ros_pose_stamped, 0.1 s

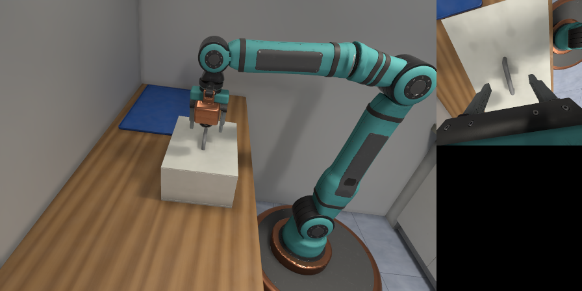R 507 124 1010, 0 0 -100, -97 -22 0, 80. Base. Camera 322 850 1442, 16 -82 -55, -96 -26 12
pose: {position: {x: 0.5074, y: 0.1238, z: 1.0104}, orientation: {x: -0.782, y: 0.623, z: 0.000, w: 0.000}}
gripper: {position: 0.0800}
base: {forward: 0.0000, left: 0.0000, turn_left: 0.000}

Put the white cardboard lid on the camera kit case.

pose: {position: {x: 0.4929, y: 0.1206, z: 1.0573}, orientation: {x: -0.782, y: 0.623, z: 0.000, w: 0.000}}
base: {forward: 0.0000, left: -0.0001, turn_left: 0.000}
